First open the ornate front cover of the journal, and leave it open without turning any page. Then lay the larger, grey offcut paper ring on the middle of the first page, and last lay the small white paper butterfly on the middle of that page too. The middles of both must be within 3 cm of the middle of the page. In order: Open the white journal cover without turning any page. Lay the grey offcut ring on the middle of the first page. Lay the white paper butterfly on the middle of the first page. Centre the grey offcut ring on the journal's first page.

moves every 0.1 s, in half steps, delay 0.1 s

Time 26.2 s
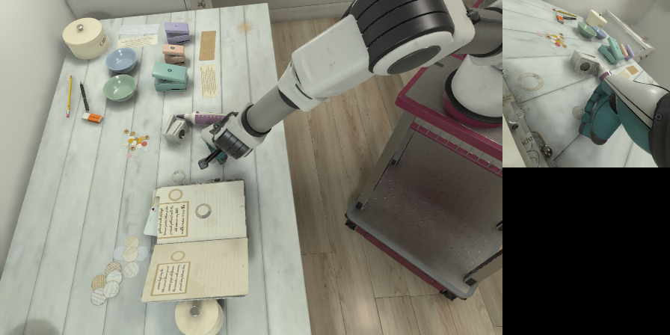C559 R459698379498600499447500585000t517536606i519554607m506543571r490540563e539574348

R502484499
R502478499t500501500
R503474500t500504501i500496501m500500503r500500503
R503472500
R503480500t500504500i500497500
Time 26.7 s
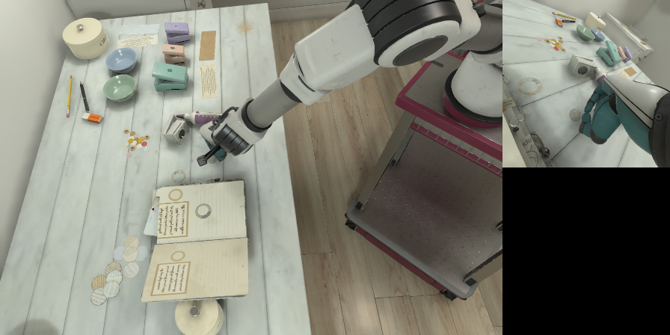C559 R459694379498600499447500585000t517538606i519553608m506543573r490540565e540571349

Rt500504500
Rt500501499i500498498
Rm500500499r500500498
hold
Rt500499500i500501500r500500499
Rt500497500i499505500r500500501
R501500502t500491501i498512500m500500501
R501504502i499511500
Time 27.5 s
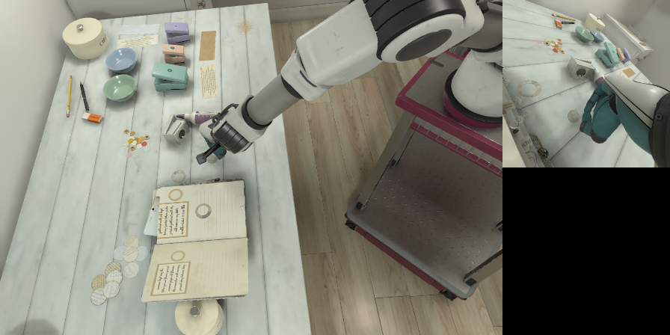C559 R459692379498600499447500585000t517538606i519553608m507543573r490540565e541569349

Rt500493501
Rt501498499
hold
Rt500500499
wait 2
R498496501497474502500
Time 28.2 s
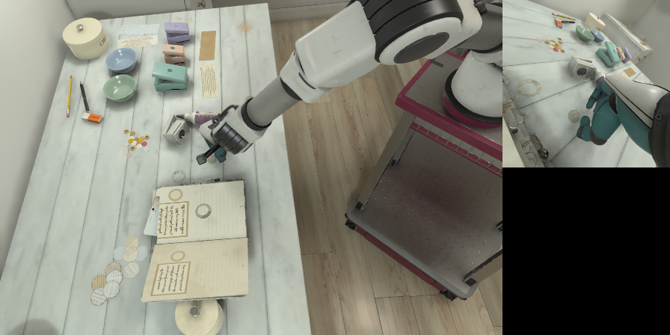C559 R459693380498600499447500585008t518530606i518564608m507543574r490540566e541570349

R496498501492448503500
R497498502488436501500
R497496502488436501500
R495496503487436502500
R496498501487436502500e484510519
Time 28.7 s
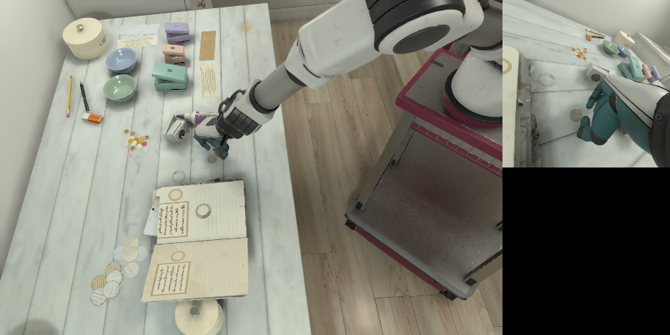C559 R458694380499600492417504556008t517530606i518564608m507543574r490540566e541568351

R495498503487434502500
R497498502487434502500
R495496503487436502500
R494498502487436502500e467522560
R494498502487436502500e465530557
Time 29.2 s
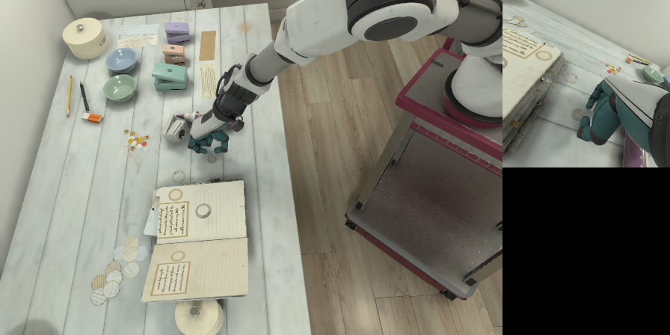C559 R456694379506598482400506500008t517530606i518564608m507543574r490540566e535570361

R494498502487436502500e465536557
R494496502487436502500
R494498502487440502500
R497498502491462501500
hold
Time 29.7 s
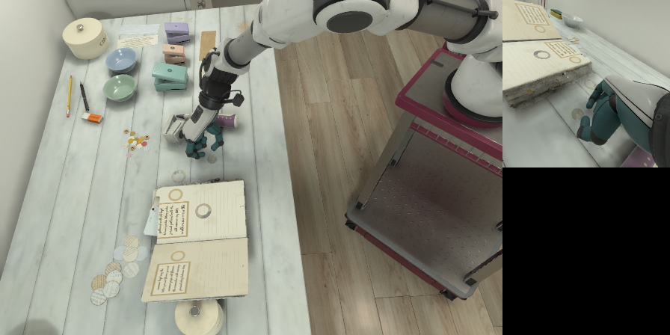C559 R454694379516596478416501445008t517530606i518564608m507543574r490540566e527579375

hold
R503496500500500500500
hold
R500502497
R501510494497502500500
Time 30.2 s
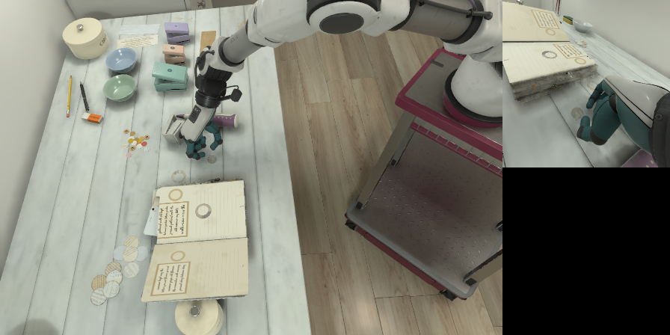C559 R454695379517596478420500440008t517530606i518564608m507543574r490540566e526580377

R502512496
R503508498
R503504498
R503502498
R504500499
